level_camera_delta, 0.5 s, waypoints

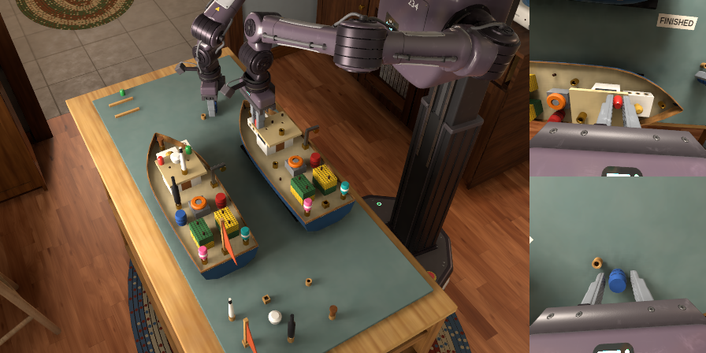R -176 1107 1276, 0 100 0, 2 0 100, 43. L -30 970 1060, 0 100 0, -49 0 87, 15. Base. Camera 1135, -1 75 66, 100 1 0

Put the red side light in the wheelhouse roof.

R500500500500500500477 L500500500500500500510 B500500500
